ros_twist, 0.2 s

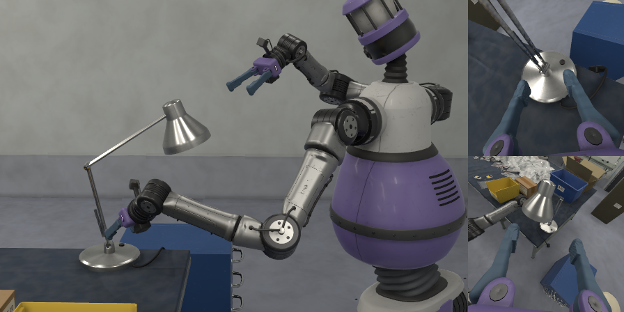R 355 302 1214, 16 85 -50, 98 -20 -2, 90. L 434 673 856, 77 -2 -64, -3 -100 0, 60. Camera -881 1511 1468, 70 -67 -26, -69 -72 0

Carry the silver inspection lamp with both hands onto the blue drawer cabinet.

right_twist: {linear: {x: 0.001, y: 0.032, z: 0.001}, angular: {x: -0.01, y: 0.00, z: 0.04}}
right_gripper: {position: 0.090}
left_twist: {linear: {x: 0.066, y: 0.003, z: -0.060}, angular: {x: -0.01, y: 0.01, z: 0.09}}
left_gripper: {position: 0.060}
